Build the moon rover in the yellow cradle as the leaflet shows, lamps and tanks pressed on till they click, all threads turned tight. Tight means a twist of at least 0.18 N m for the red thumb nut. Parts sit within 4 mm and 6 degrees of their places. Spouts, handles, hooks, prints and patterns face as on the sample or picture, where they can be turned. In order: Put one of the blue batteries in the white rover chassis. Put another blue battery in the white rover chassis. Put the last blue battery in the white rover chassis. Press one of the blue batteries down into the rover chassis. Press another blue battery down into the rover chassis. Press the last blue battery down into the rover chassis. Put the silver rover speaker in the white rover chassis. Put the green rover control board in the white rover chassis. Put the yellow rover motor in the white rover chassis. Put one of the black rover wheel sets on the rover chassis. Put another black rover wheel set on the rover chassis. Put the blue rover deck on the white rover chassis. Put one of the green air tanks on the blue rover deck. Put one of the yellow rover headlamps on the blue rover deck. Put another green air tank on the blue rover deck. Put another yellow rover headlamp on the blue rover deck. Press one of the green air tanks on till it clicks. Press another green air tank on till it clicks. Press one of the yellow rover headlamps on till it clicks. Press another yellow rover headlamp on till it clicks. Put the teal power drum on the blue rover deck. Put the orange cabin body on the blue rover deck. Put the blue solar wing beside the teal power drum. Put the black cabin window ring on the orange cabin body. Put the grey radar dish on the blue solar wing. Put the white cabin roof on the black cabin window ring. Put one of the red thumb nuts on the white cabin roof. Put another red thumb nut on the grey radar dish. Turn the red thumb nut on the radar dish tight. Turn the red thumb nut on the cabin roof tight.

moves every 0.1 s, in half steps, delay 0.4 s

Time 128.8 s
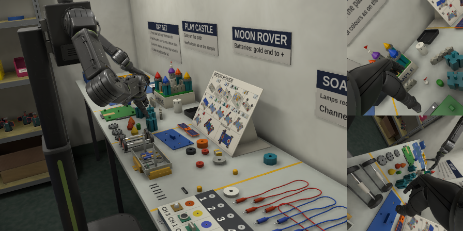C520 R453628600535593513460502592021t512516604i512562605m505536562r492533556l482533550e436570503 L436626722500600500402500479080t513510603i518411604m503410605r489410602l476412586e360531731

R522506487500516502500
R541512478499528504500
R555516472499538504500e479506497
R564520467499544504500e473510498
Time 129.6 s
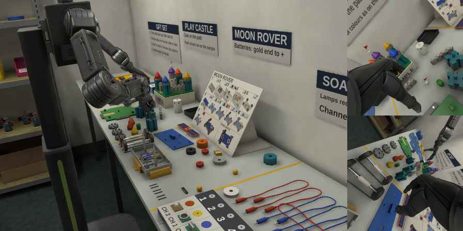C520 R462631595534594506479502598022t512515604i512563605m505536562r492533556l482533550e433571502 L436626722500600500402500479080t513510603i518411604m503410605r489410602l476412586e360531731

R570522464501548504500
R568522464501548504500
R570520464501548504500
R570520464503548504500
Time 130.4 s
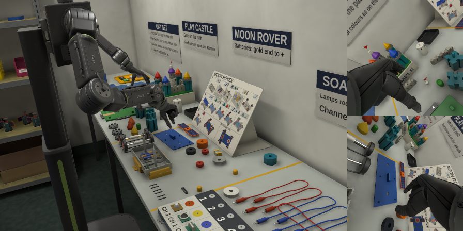C520 R485638583527596489533501594022t512515604i512563605m505536562r492533556l482533550e426577506 L436626722500600500402500479080t513510603i518411604m503410605r489410602l476412586e360531731

R570520464505548503500
R570520464505546503500
R568522464505546503500
R570520464504546501500
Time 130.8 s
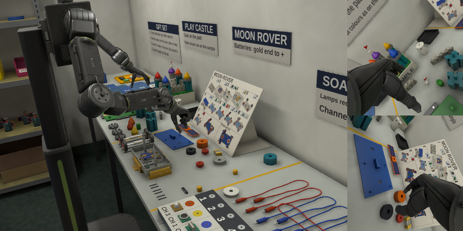C520 R497642577521597485558501582022t512515604i512563605m505536562r492533556l482533550e425582512 L436626722500600500402500479080t513510603i518411604m503410605r489410602l476412586e360531731

R570520464504548501500
R570520464504548501500
R570520464504548501500
R570522464504546501500
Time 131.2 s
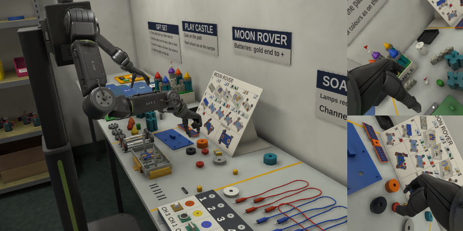C520 R509646571514598483577500564022t512515604i512563605m505536562r492533556l482533550e427587519 L436626722500600500402500479080t513510603i518411604m503410605r489410602l476412586e360531731

R566524467504544501500
R553526473502536500500
R538524481502526500500
R523516489502516498500
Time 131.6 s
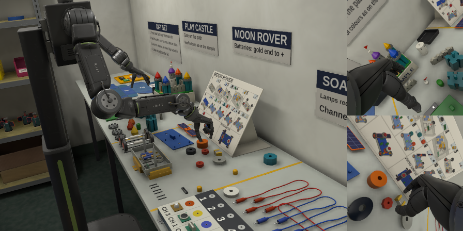C520 R520650565507598483592500540022t512515604i512563605m505536562r492533556l482533550e431591529 L436626722500600500402500479080t513510603i518411604m503410605r489410602l476412586e360531731

R513510492
R505504495500504498500
hold
R500500498500502500500
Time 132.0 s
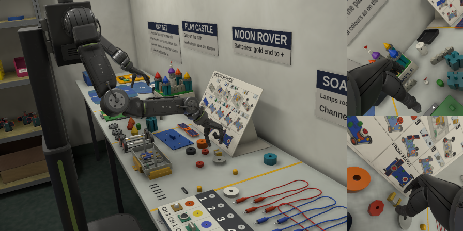C520 R527654561504599483597500524022t512515604i512563605m505536562r492533556l482533550e436592536 L436626722500600500402500479080t513510603i518411604m503410605r489410602l476412586e360531731

hold
hold
R499514496
R501530496
R501540496
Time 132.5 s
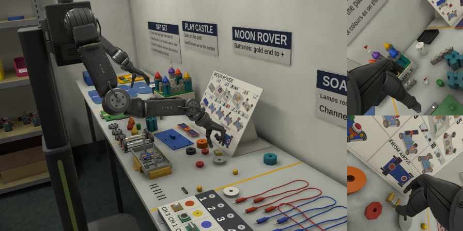C520 R528654560504599483598500521022t512515604i512563605m505536562r492533556l482533550e436592537 L436626722500600500402500479080t513510603i518411604m503410605r489410602l476412586e360531731

R500538498t500503500i500497500
R498528498t500505500i500495500
R498518498i500495500
Rt500504500i500495500
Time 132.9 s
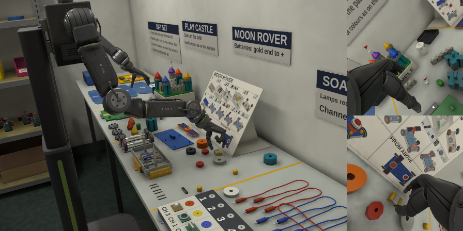C520 R529658560504599483598500521022t512515604i512563605m505536562r492533556l482533550e437592538 L436626722500600500402500479080t513510603i518411604m503410605r489410602l476412586e360531731

Rt500504500i500495500
Rt500504500i500495500
Rt500504500
Rt501504499i501495499r500501499
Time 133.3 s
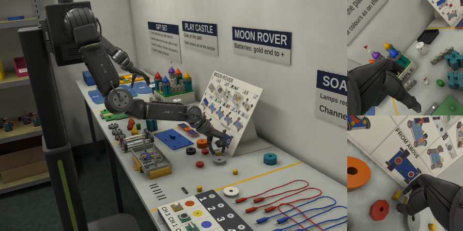C520 R529662560504598483598500521015t512520604i513558605m505536562r492533556l482533550e438592540 L436626722500600500402500479080t513510603i518411604m503410605r489410602l476412586e360531731

Rt501509498i502490497m500500498r500500498l500500498
Rt501513496i502487495m500500497r500500497l501500498
Ri502488496
Rt501514496i502487496m500500497r500500498l501501498
Rr500500498
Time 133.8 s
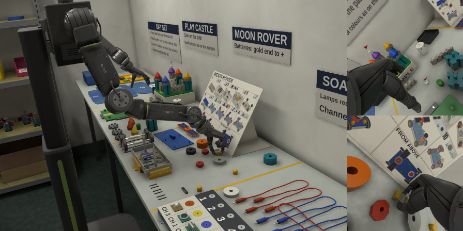C520 R529662560504598483598500521011t513522604i513555605m505536562r492534555l482533549e438592540 L436626722500600500402500479080t513510603i518411604m503410605r489410602l476412586e360531731

R498486498t501512497i501488497m500500497r500500498l500500498
R498462498r500500498l500500498
R498428498t501511497i501489497m500500497r500500498
R496396499500498500500r500500498l500500498
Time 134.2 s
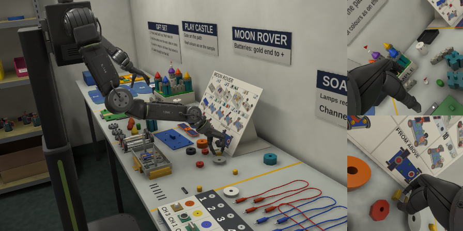C520 R529662560504599483598500521010t513523604i513554605m505536558r492534552l483534547e438592540 L436626722500600500402500479080t513510603i518411604m503410605r489410602l476412586e360531731

R483384494500488500500m500500498
R462394489500476500500
R444422486500462500500m500501499r499501499l500501499
R433452485500454502500m500501499
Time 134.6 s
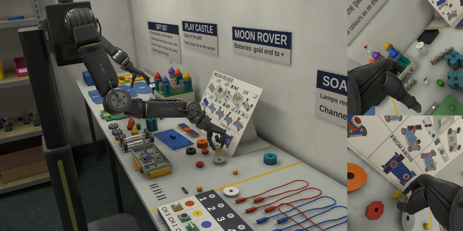C520 R529653560504598483598500521010t513523604i513554605m506537555r492533549l482534545e436592536 L436626722500600500402500479080t513510603i518411604m503410605r489410602l476412586e360531731

R427474484500450502500
R427484484500448502500t501510497r500501499
R425490482500448502500
R425490482500448502500
